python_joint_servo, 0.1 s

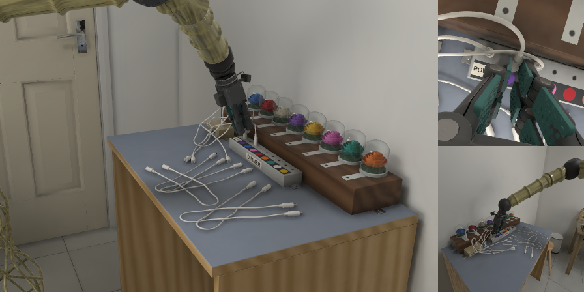R joints 101 17 55 87 82 48 -116, 876 35 91, 36 8 -93, 22 -98 0, 11. Torso joints 714. Base. Camera 460 -1414 591, 22 91 -35, 97 -23 1
arm.servo_j([1.769, 0.289, 0.960, 1.517, 1.431, 0.832, -2.025])
arm.gripper.move(0.011)
torso.move(0.714)
base.move(0.000, 0.000, 0.000)

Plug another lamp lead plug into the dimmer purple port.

arm.servo_j([1.768, 0.288, 0.959, 1.517, 1.428, 0.831, -2.022])
arm.gripper.move(0.001)
